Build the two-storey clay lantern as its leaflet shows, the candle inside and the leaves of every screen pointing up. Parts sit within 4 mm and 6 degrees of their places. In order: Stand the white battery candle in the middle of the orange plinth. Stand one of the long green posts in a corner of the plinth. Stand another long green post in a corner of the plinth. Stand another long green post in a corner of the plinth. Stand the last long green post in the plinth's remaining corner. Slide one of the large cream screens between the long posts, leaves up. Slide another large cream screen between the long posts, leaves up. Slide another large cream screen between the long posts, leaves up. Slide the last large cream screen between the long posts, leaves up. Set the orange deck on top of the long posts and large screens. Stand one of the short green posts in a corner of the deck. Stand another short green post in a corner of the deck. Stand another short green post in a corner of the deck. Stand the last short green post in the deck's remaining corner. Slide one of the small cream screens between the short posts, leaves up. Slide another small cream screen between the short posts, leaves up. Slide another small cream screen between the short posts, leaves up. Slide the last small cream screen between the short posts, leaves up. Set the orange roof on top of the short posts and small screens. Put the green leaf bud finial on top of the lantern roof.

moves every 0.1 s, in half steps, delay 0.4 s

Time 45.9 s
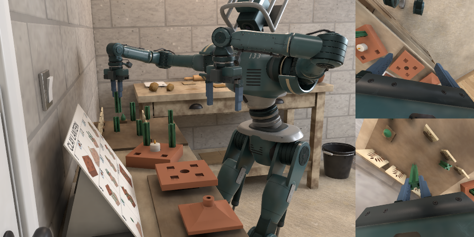C514 R428577657499600501590502457022e481539708 L534564526500600500564500423110e603519495

R534500388499494499500
R534502388
R534500388500496500500
R535500390499494501500
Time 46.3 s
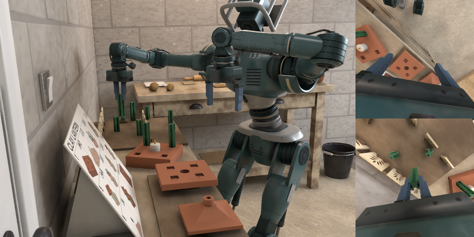C514 R436577634499600502592502460022e474537696 L535564525500600500564500423110e603519495

R535500390497494500500e480490413
R535500390499494499500
R533502390500496500500
R534506391500496500500
